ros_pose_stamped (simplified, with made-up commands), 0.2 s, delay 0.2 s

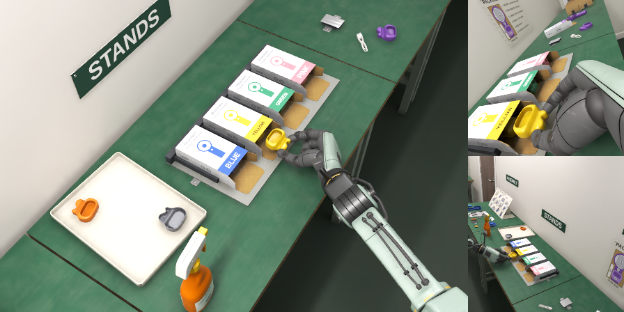R 602 -253 34, 89 7 -46, 8 -100 0, 16, tips 20 33 148, 20 82 150, 8 54 76, -14 51 67. Base. Camera 229 403 1008, 38 -46 -80, -80 -60 -3
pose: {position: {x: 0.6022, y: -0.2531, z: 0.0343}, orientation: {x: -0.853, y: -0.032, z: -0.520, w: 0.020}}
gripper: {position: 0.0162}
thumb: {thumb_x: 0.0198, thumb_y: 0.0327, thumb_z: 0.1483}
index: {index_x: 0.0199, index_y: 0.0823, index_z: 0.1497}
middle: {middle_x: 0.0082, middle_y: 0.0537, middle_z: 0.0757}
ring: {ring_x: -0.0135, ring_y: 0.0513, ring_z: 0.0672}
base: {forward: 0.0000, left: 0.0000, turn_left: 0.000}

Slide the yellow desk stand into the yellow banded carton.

pose: {position: {x: 0.6082, y: -0.2513, z: 0.0321}, orientation: {x: -0.848, y: -0.027, z: -0.529, w: 0.018}}
gripper: {position: 0.0009}
thumb: {thumb_x: 0.0213, thumb_y: 0.0466, thumb_z: 0.1446}
index: {index_x: 0.0220, index_y: 0.0684, index_z: 0.1460}
middle: {middle_x: 0.0081, middle_y: 0.0532, middle_z: 0.0765}
ring: {ring_x: -0.0135, ring_y: 0.0505, ring_z: 0.0677}
base: {forward: -0.0001, left: 0.0000, turn_left: 0.000}
